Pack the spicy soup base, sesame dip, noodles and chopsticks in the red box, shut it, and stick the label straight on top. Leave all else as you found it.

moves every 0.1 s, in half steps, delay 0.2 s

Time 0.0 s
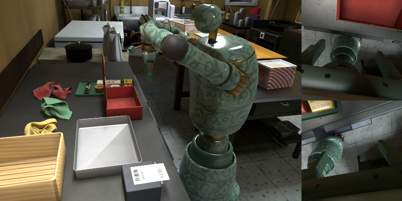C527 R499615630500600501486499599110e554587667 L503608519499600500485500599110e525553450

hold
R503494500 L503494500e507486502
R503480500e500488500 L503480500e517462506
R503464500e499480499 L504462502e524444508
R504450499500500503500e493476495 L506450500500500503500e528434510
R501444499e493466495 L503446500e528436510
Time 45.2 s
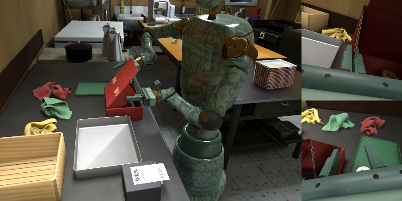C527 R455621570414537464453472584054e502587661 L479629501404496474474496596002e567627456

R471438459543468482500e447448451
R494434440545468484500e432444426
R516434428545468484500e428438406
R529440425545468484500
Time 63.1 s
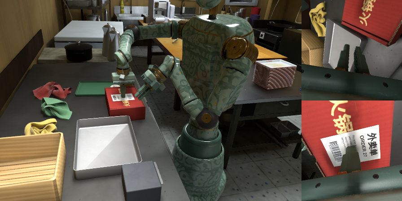C527 R472642529499600500403499474000e476575601 L492625493431570481567572518012e565630463

hold
R497498503
R503484503
R531484510
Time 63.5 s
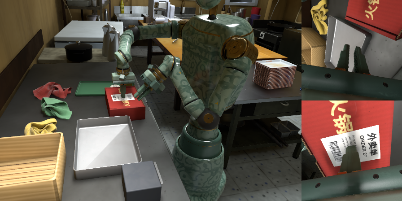C527 R472642529499600500403499474000e476575601 L491624490431570481567572518012e566629460

R559496520
R543512515
R513522505
R499524501
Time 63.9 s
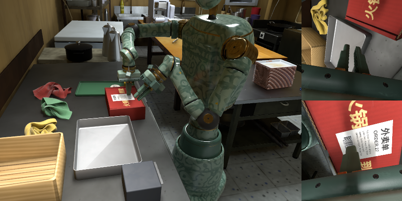C527 R480639531499600500403499474000e476572603 L491624490431570481567572518012e566629461

R497522500
R499514501
R499512501
R499498501
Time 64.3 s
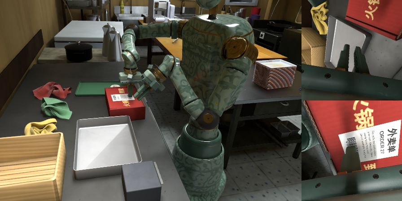C527 R481642531499600500403499474000e476574604 L491624490431570481567572518012e566629461

R492484500
R462480491
R430488483
R415498478
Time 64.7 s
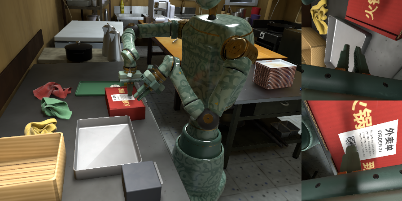C527 R479639531500600500403500474000e476573604 L491624490431570481567572519012e566629461

R417504478
R450514486500500500500
R482522495
R496524501
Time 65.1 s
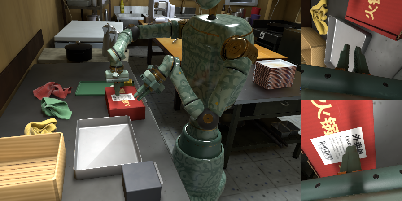C527 R463639527500600500403500474000e476573598 L491624490431570481567572519012e566629461

R496520501
R497514500
hold
L494504500
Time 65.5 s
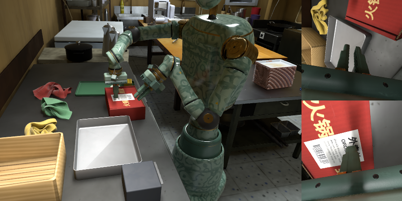C527 R462641527500600500403500474000e477576597 L491624490431570481567572518012e566629461

hold
R497510500 L496502498500500500533
R497486503 L497494494
R495458507500500500523 L498486489500500500540
R493440531 L500480489500500500532
